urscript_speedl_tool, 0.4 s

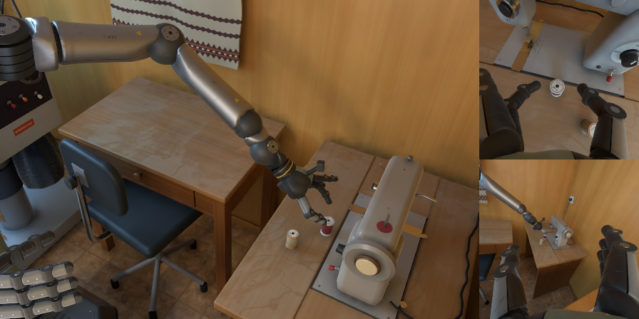R -257 504 367, 84 8 54, 54 -34 -77, 126, tips 0 -75 145, 23 74 147, 0 74 147, -23 74 147. L 235 841 780, 70 67 -24, -32 -1 -95, 59, tips 0 39 145, 23 -102 129, 0 -38 146, -23 -102 129. Camera 932, 1 65 76, 100 -1 0

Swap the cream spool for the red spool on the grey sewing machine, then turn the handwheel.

speedl(in_tool([0.000, 0.000, 0.000, 0.00, 0.00, 0.00]), a=5) # right
rq_move(0) # right
set_thumb([0.000, 0.000, 0.000]) # right
set_index([0.000, 0.000, 0.000]) # right
set_middle([0.000, 0.000, 0.000]) # right
set_ring([0.000, 0.000, 0.000]) # right
speedl(in_tool([-0.030, -0.005, 0.051, 0.00, 0.00, 0.00]), a=5) # left
rq_move(155) # left
set_thumb([0.000, -0.012, 0.000]) # left
set_index([0.000, 0.000, 0.000]) # left
set_middle([0.000, 0.012, 0.000]) # left
set_ring([0.000, 0.000, 0.000]) # left
